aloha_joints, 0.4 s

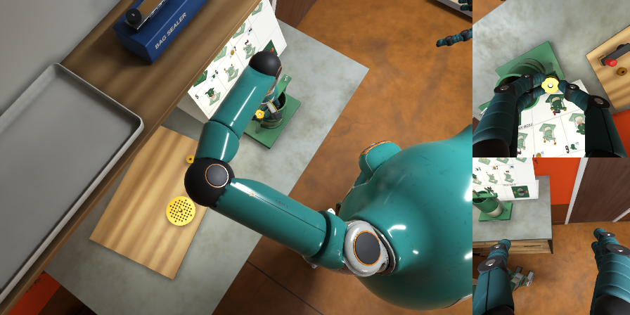R joints 4 73 68 136 104 -98 110, 320 -375 313, 66 25 -71, 35 -94 0, 126, tips 0 -75 146, 12 74 147, -12 74 147. L joints 119 62 -94 104 -71 80 144, 462 147 162, -2 1 -100, 16 99 0, 18, tips 0 19 145, 12 -16 146, -12 -17 146. Torso joints 456. Base. Camera 159 435 1048, 25 -17 -95, -58 -81 -1
[2.072, 1.082, -1.634, 1.822, -1.231, 1.389, 2.519, 0.14, 0.000, 0.019, 0.145, 0.012, -0.016, 0.146, -0.012, -0.017, 0.146, 0.072, 1.277, 1.186, 2.377, 1.807, -1.715, 1.924, 1.00, 0.000, -0.075, 0.146, 0.012, 0.074, 0.147, -0.012, 0.074, 0.147, 0.456, 0.000, 0.000, 0.000]

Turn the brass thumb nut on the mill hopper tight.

[2.004, 1.076, -1.543, 1.813, -1.270, 1.445, 1.573, 0.02, 0.000, 0.007, 0.141, 0.012, -0.010, 0.144, -0.012, -0.010, 0.144, 0.072, 1.277, 1.188, 2.376, 1.808, -1.716, 1.924, 1.00, 0.000, -0.075, 0.146, 0.012, 0.074, 0.147, -0.012, 0.074, 0.147, 0.455, 0.000, 0.000, 0.000]
